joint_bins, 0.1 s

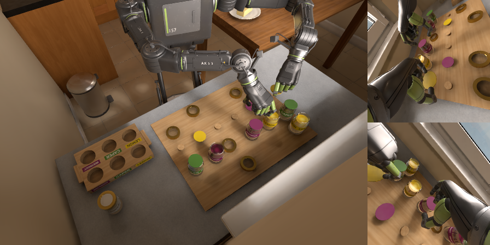R joints 89 -9 -84 61 64 -64 38, 551 190 977, 0 0 -100, 82 58 0, 37, tips 15 11 113, 15 83 114, 6 44 74, -10 40 66, -21 39 59. L joints 70 79 -69 108 96 -56 -15, 457 327 952, 0 0 -100, -75 66 0, 28, tips 16 -18 107, 16 -77 108, 6 -44 65, -10 -42 58, -22 -41 53. Torso joints 399. Base. Camera 979 -170 1650, -55 9 -83, 22 97 -4

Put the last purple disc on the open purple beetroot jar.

126 127 124 142 121 125 142 101 128 128 128 128 128 128 128 128 128 128 128 128 128 128 128 134 115 132 107 130 117 119 35 128 128 128 128 128 128 128 128 128 128 128 128 128 128 128 129 128 128 128
